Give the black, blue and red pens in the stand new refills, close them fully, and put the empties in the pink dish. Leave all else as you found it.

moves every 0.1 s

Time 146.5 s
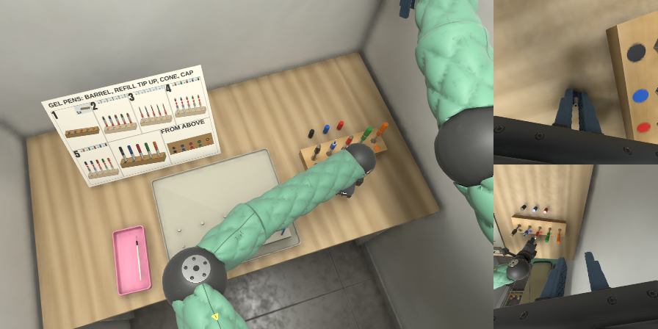C568 R597668411519595476579500562029e581613295 L570768335500600500525500597011e476674258

hold
L499499499500501500515
hold
hold
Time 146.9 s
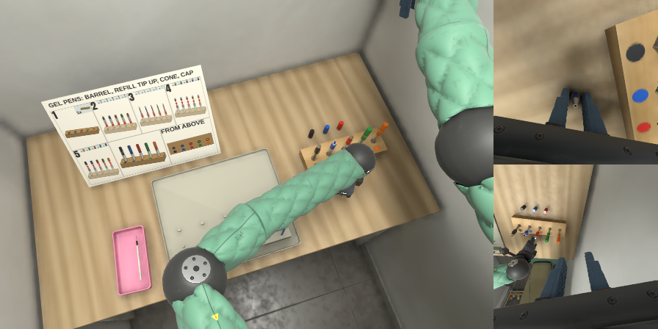C568 R597669411519595476579500562029e582613295 L569769335500600500526500596026e476674258

L500499498
L500494498
L500487498
L500479499
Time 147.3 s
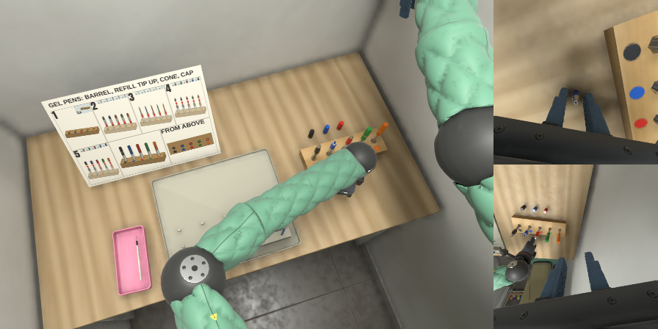C568 R597668411519595476579500562029e581613295 L570765334500600500526500596026e476673258

L500473499e499490501
L500469500500502500494e500487502
L500468502500506500500e502488503
L500469505500512500500e503489503
